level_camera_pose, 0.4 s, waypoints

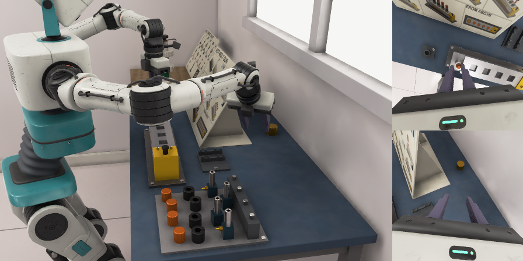R 188 507 1110, 25 80 54, 91 0 -41, 56. L -146 495 1306, 0 100 0, 56 0 -83, 21. Base. Camera 627, 0 43 90, 100 1 0
R547627528525580554591500459056 L464624576500600500556500417021 B500500500

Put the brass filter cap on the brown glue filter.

R565637548528571564592500461056 L445615602
